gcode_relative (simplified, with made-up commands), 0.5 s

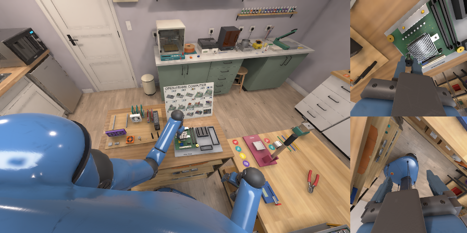R 299 -239 956, 0 0 -100, -26 -97 0, 94. L 502 157 942, 0 0 -100, -33 -94 0, 20. Base. Head 20 52. Camera 100 26 1704, 58 21 -79, 34 -94 0

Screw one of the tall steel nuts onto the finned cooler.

T2 G91 G1 X-0.2 Y0.1 Z-0.2 A0.0 B0.1 C-58.8 S0.0
